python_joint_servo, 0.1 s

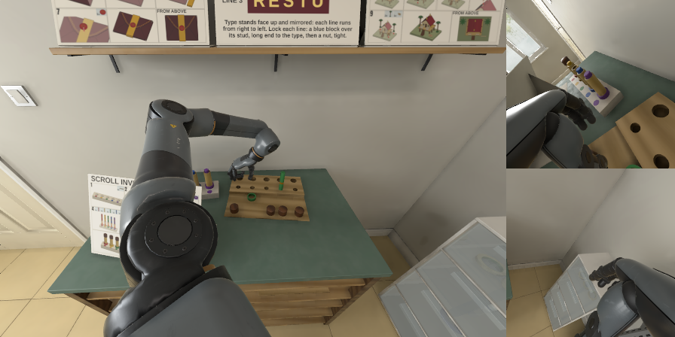R joints 74 83 -41 124 81 -89 59, 543 -205 431, 0 0 -100, 100 0 0, 96, tips 17 -13 122, 29 106 123, 6 107 125, -18 107 121. L joints 76 93 -98 80 -96 96 -40, 425 560 144, 0 2 -100, 76 -65 -1, 50, tips 17 -14 123, 27 -80 125, 6 -80 125, -13 -40 67. Torso joints 666. Base. Head 52 37. Camera 103 69 635, 49 63 -60, 79 -62 0
right.servo_j([1.291, 1.441, -0.713, 2.163, 1.416, -1.548, 1.032])
right.gripper.move(0.096)
right.move_thumb(0.017, -0.013, 0.122)
right.move_index(0.029, 0.106, 0.123)
right.move_middle(0.006, 0.107, 0.125)
right.move_ring(-0.018, 0.107, 0.121)
left.servo_j([1.332, 1.632, -1.713, 1.400, -1.684, 1.684, -0.693])
left.gripper.move(0.050)
left.move_thumb(0.017, -0.014, 0.123)
left.move_index(0.027, -0.080, 0.125)
left.move_middle(0.006, -0.080, 0.125)
left.move_ring(-0.013, -0.040, 0.067)
torso.move(0.666)
base.move(0.000, 0.000, 0.000)
head.move(0.908, 0.647)

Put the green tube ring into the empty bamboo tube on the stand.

right.servo_j([1.290, 1.442, -0.713, 2.166, 1.417, -1.548, 1.034])
left.servo_j([1.298, 1.504, -1.707, 1.306, -1.639, 1.682, -0.613])
left.move_thumb(0.017, -0.013, 0.123)
left.move_ring(-0.013, -0.041, 0.066)
